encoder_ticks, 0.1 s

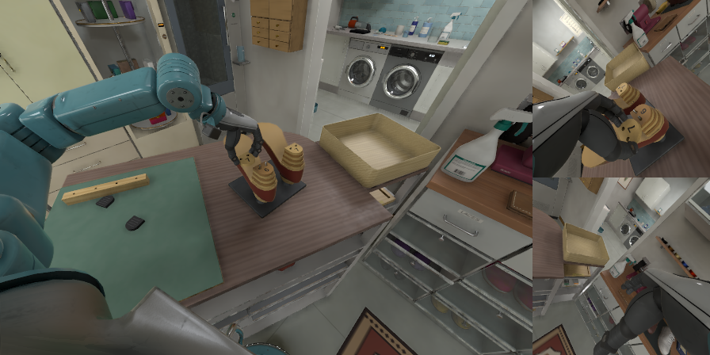R joints 144 74 -94 108 95 -95 34, 420 -379 403, 0 0 -100, 100 0 0, 96, tips 15 -12 123, 21 106 124, 4 106 125. L joints 84 70 -66 125 73 -71 33, 460 261 203, 1 1 -100, -93 37 0, 39, tips 16 -20 124, 24 -73 125, 7 -73 125. Torso joints 332. Base. Head 27 45. Camera 133 37 511, 64 32 -70, 45 -89 0
3681,2895,976,3275,3123,970,2431,96,15,-12,123,21,106,124,4,106,125,3002,2846,1298,3467,2883,1237,2428,39,16,-20,124,24,-73,125,7,-73,125,332,0,0,2048,2350,2555

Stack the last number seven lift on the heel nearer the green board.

3681,2895,976,3275,3123,970,2430,96,15,-12,123,21,106,124,4,106,125,3003,2839,1297,3465,2880,1234,2432,24,17,-31,122,23,-69,124,7,-68,124,332,0,0,2048,2349,2555
